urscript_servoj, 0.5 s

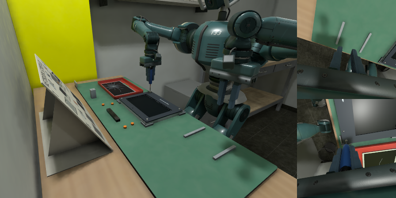R joints 108 42 -107 125 -81 78 163, 351 -134 109, 0 0 -100, 99 14 0, 17. L joints 120 77 -107 115 -79 98 -130, 374 360 181, 0 0 -100, 21 -98 0, 22. Torso joints 389. Base. Camera 793 647 392, -44 -80 -41, -88 48 2
servoj([1.8910, 0.7295, -1.8703, 2.1870, -1.4201, 1.3699, 2.8390]) # right
rq_move(215) # right
servoj([2.1003, 1.3455, -1.8752, 2.0117, -1.3754, 1.7161, -2.2638]) # left
rq_move(205) # left
set_torso([0.389])
set_base([0.000, 0.000, 0.0000])

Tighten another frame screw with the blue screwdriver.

servoj([1.8713, 0.7380, -1.8274, 2.1876, -1.4175, 1.4044, 1.9778]) # right
rq_move(254) # right
servoj([2.1024, 1.3453, -1.8740, 2.0110, -1.3737, 1.7185, -2.2639]) # left
set_base([0.000, 0.000, -0.0003])
